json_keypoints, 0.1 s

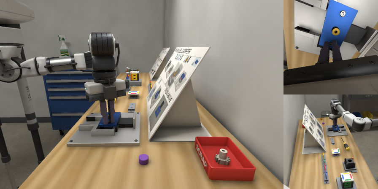R 747 -158 851, 1 -1 -100, 74 67 0, 9. Base. Camera 937 -595 1065, -18 94 -28, 98 18 -1
{"arm": {"points": [746.3, -156.9, 970.7, 736.1, -167.9, 850.7, 758.1, -148.2, 850.7]}, "base": [0.0, 0.0, 0.000]}

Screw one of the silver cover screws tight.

{"arm": {"points": [745.6, -157.0, 970.7, 729.6, -172.9, 850.8, 762.5, -143.0, 850.7]}, "base": [0.0, 0.1, 0.000]}
